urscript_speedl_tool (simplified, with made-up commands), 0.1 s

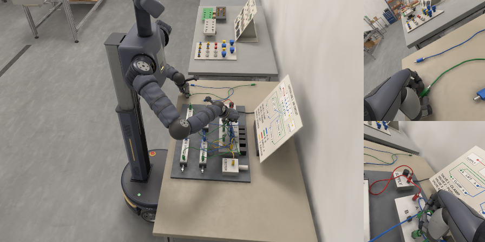R 214 1165 1299, -1 99 12, 82 -6 57, 0, tips 18 37 105, 19 56 107, 6 45 63, -10 43 56, -22 42 51. L -9 1252 1676, 17 98 -11, -6 -10 -99, 13, tips 17 -27 107, 18 -66 108, 7 -43 74, -10 -41 66, -22 -39 59. Base. Camera 1250, -3 66 75, 100 4 0

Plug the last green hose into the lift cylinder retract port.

right: speedl(in_tool([0.033, 0.024, 0.016, 0.00, 0.00, 0.00]), a=5)
right: rq_move(254)
right: set_thumb([0.000, 0.000, 0.000])
right: set_index([0.000, 0.000, 0.000])
right: set_middle([0.000, 0.000, 0.000])
right: set_ring([0.000, 0.000, 0.000])
right: set_little([0.000, 0.000, 0.000])
left: speedl(in_tool([0.000, 0.000, 0.000, 0.00, 0.00, 0.00]), a=5)
left: rq_move(221)
left: set_thumb([0.000, 0.000, 0.000])
left: set_index([0.000, 0.000, 0.000])
left: set_middle([0.000, 0.000, 0.000])
left: set_ring([0.000, 0.000, 0.000])
left: set_little([0.000, 0.000, 0.000])
set_base([0.000, 0.000, 0.00])
